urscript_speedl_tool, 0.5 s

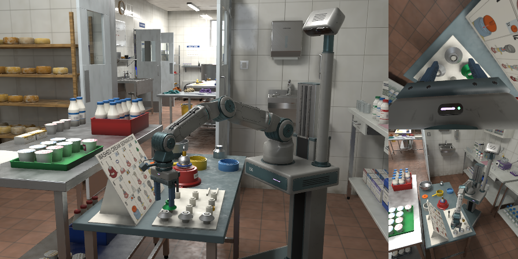R -112 520 1362, 0 100 0, -66 0 75, 74. Base. Camera 609, 0 18 98, 100 0 0

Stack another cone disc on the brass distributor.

speedl(in_tool([0.000, 0.000, 0.004, 0.00, -0.01, 0.00]), a=5)
rq_move(83)
set_base([0.000, 0.000, 0.000])
